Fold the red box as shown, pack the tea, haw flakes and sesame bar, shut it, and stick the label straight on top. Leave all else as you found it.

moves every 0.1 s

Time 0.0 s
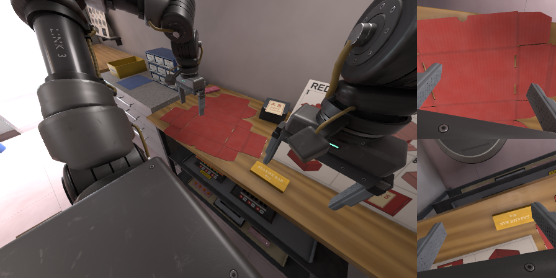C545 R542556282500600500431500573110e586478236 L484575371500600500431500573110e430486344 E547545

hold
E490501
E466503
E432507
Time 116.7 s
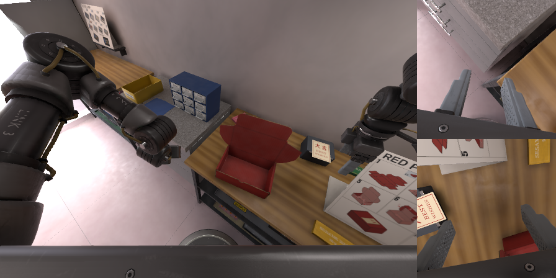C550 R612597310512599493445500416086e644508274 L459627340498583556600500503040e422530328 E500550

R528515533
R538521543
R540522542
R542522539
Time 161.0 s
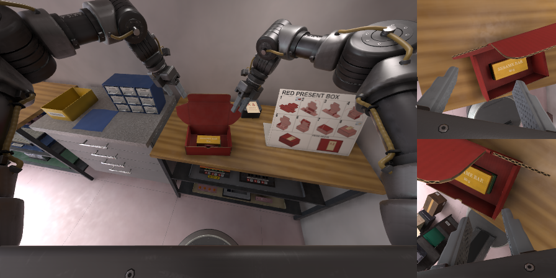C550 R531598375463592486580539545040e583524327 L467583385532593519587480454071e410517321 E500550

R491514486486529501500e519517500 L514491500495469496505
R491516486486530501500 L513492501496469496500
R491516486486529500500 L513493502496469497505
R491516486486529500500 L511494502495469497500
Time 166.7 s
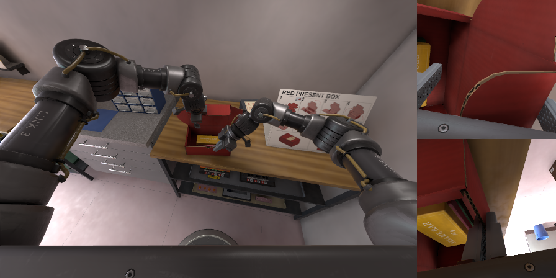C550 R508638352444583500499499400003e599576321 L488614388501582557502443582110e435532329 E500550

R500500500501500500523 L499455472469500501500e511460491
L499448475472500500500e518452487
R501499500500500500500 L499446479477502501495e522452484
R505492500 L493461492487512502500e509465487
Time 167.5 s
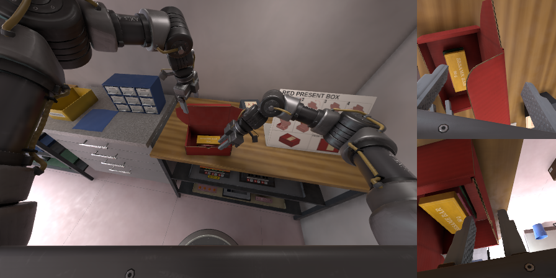C550 R515628352444583501501501400030e605571320 L480591382508597522543476587095e435510322 E500550

R521477510510478501500 L483499513505531501496
R522480513513472501500 L484498512505531501500
R520482514513471501503 L483499512505531502495
R519482515514471501500 L483500512505532502500
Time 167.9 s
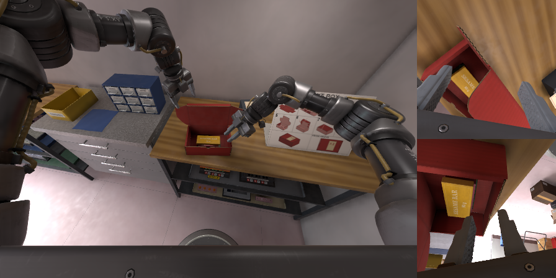C550 R523620358444582494537518409030e608562321 L473591387515596524576473559086e426509322 E500550

R518482515514471501504 L484500511505532501495
R518483516514471501500 L485499510505532501500
R516484516514471501500 L487499508505531501495e488506501
R515484517514471501500 L488500507505531501500e490508502
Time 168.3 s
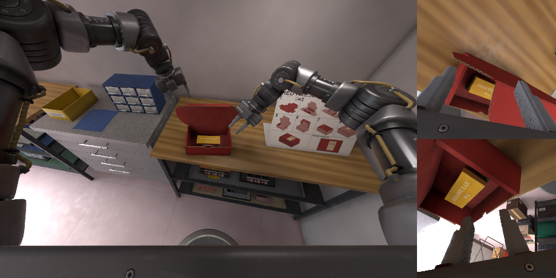C550 R530614364446583488568535436034e605552323 L468591391524595521594472519076e421510321 E500550

R515484517514471500500 L488502507505531501495e492510503
R514484517514471500500 L489502507505532501500e496508503
R513485516514471501503 L489502505505532501495e499509504
R513485516514471501500 L491502504505532502500e502508503
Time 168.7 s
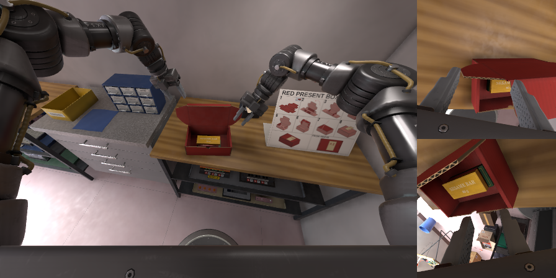C550 R536608371450585483586545475037e598541326 L463591394531594515593473475066e419514322 E500550

R513485516514471501500 L492503503505532502495e505509504
R512485517514471501500 L493503503505532501500e508509505
R511486516514471501500e469474503 L493503502505532501496e510509505
R510486516514471501500 L494503501505531501500e514508505
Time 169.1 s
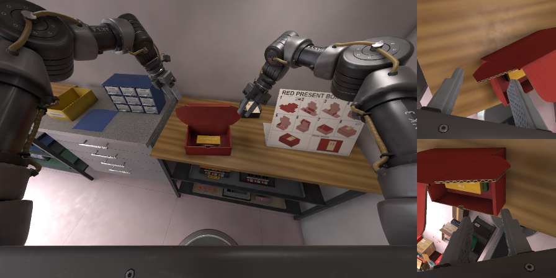C550 R540602378456588481586547519037e586530328 L461593395534594507574478436057e421517324 E500550

R510486515514471501500 L495504500505531502495e516508505
R509488514514471501503 L496504500505531502500e516506504
R508490514514471501500 L497504500505532501495
R507491513514471501500 L496504499505532501500
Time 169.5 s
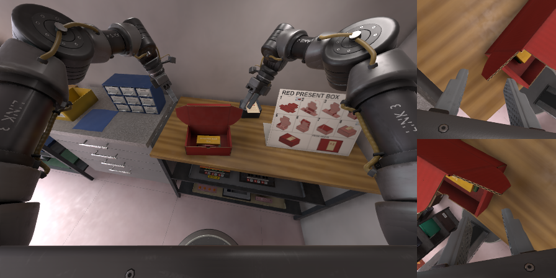C550 R544597383462591481569541559040e576524328 L459594395534594499540484410047e427520326 E500550

R505492513514472501500 L496505498505531501495
R503494511513474500500 L497504498504528501500e515510504
R502496510511477500500 L496504498504525502500e526521506
R500498509511477501500 L499503497504520501500e531528507
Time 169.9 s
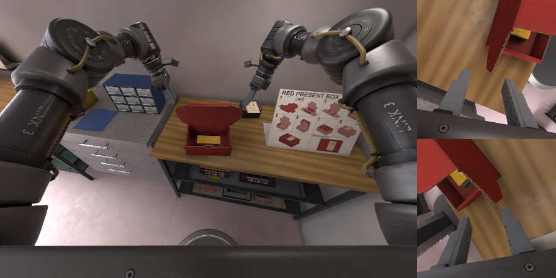C550 R545595388468593485543529586040e572521327 L457596394530595492503491400042e434524328 E500550

R499501510512476502500 L501502497502511500500
R497502511513473501503
R495503511514472501500
R493503509512476501500 L499500499500500500500
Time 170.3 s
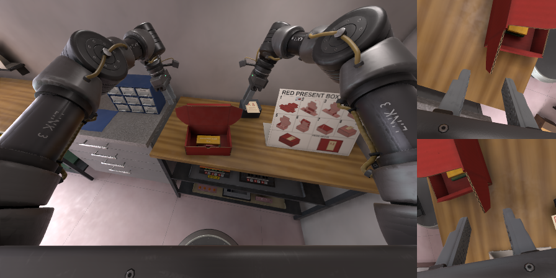C550 R543595392470595490507513599043e570520327 L457596394530595491497492400042e439529328 E500550

R496503505507486501500
hold
hold
hold
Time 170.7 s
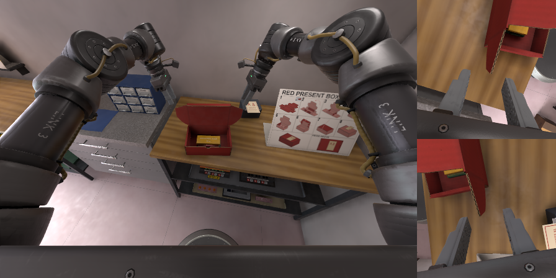C550 R543596393470595491500509600043e570521327 L457596394530595491497492400042e439529328 E500550

hold
hold
hold
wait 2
R497514492504501500493e514500499 L504514496503500501494
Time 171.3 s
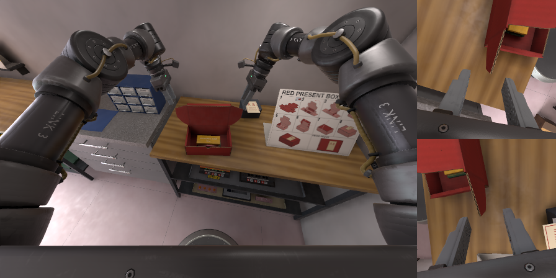C550 R543596393470595491500509600043e570521327 L457596394530595491497492400042e439529328 E500550

R494526486507501499500e530505499 L508526491506500501500
R493529487506500499493e526512501 L510528491505500501493
R494522494503500500493e511515503 L508520496502500500493
R495513499500500500500 L505513500
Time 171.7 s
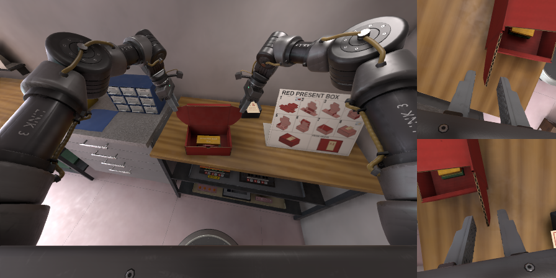C550 R540606389471596499501502600029e578525328 L461606391529596497497497400029e432530329 E500550

R499506500499500500493 L501506501500500500493
R500500500500500500500
R500499499500500500493 L500499499501500500493
hold
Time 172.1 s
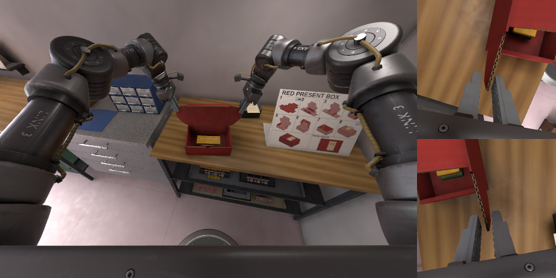C550 R540608389471596498501502600015e578526328 L461608391529596497497497400016e432531329 E500550

R500500500500500500494 L500499500500500500494
hold
R500500500500500500497 L500500500500500500497
hold
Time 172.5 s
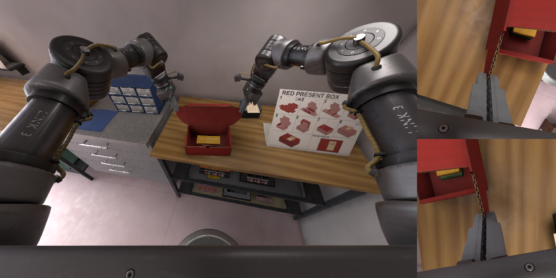C550 R540608389471596498501502600003e578526328 L461607391529596497497498400003e431531329 E500550

R500499499500500500497 L500500499500499500497
R499499499501502500500 L500500498500498500500
R499499497501505500500 L500501497500495500500
R499500493502512500504 L500501493501488500504
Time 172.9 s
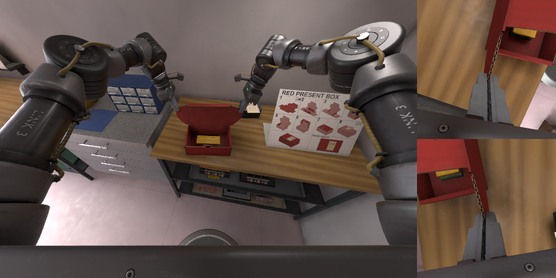C550 R540608389471596499504502600002e579525328 L461607391529596498500498400002e429531329 E500550

R498500489503519500500 L501501488502481500500
R497500485504525501500 L502501485504474499500
R495500484504529501500 L503502484504471499500
R494501484504531502500 L505502484504469498500
